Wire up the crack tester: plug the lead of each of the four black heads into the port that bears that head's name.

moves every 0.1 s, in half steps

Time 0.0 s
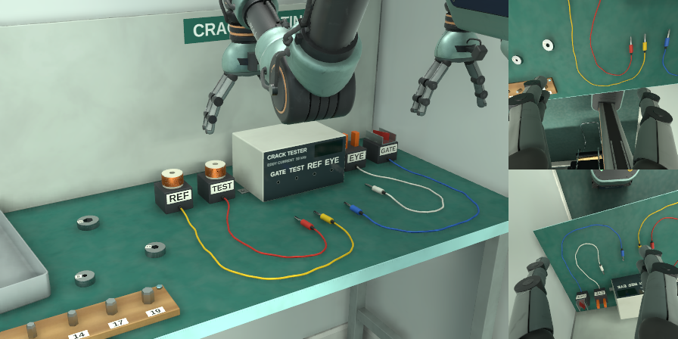C523 R599585540500600500405500469126t500425646i512574647m488574647e623553469 L496585514500600500595500530126t500575645i512426647m488426647e519549441

R500498497 L500498497
B503501503
B512505512
B523510523
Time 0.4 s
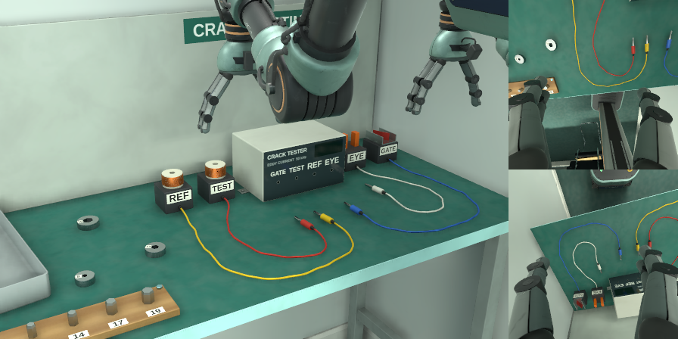C523 R595585542500600500406500467126t500425646i512574647m488574647e620553471 L493584514499600500595500533126t500575645i512426647m488426647e517549442

B534515534
R490502507 B543520543
B549523549
B553525553
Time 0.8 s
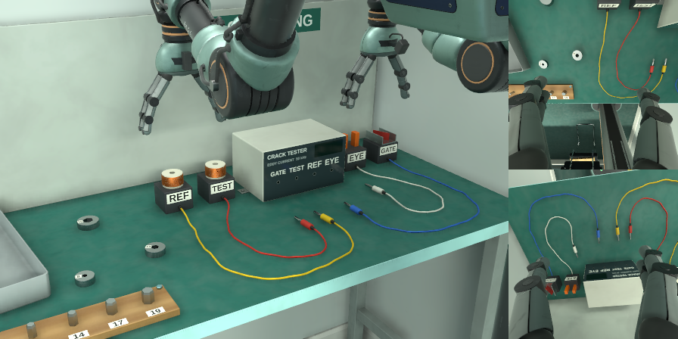C523 R559585558500600500411500455126t500425646i512574647m488574647e597552488 L462585516500600500589500545126t500575645i512426647m488426647e498549446

B552524552
B549523550
B544520546
B538517539
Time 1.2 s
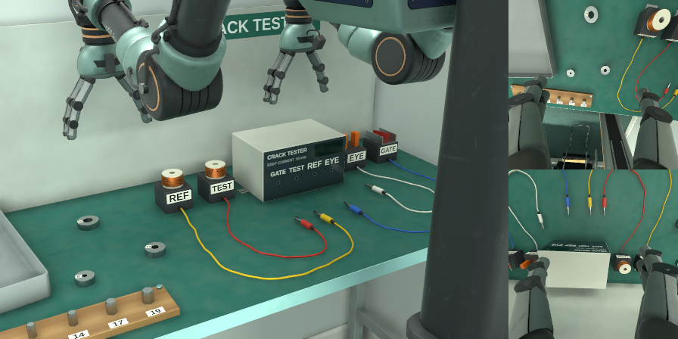C523 R520585567500600500418500442126t500425646i512574647m488574647e567553504 L430585512500600500582500557126t500575645i512426647m488426647e475549448

B529513530
B518508519
hold
hold
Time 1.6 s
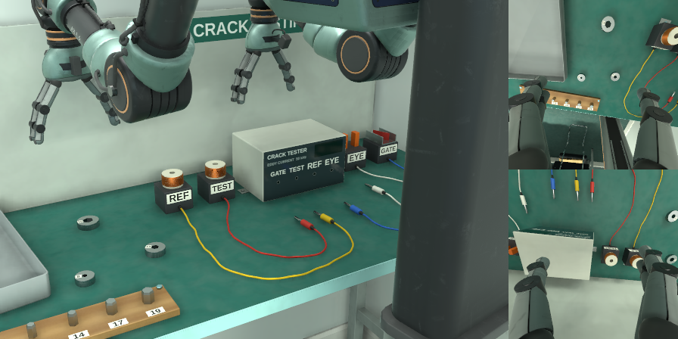C523 R506585569501600500421501439126t500425646i512574647m488574647e554553510 L419585510501600500579500561126t500575645i512426647m488426647e466549448

hold
hold
hold
hold
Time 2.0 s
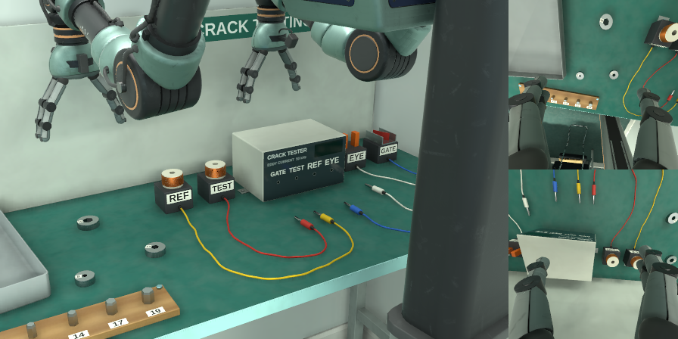C523 R508585569500600500421500439126t500425646i512574647m488574647e555553510 L421585510500600500579500561126t500575645i512426647m488426647e466549448

hold
hold
hold
hold
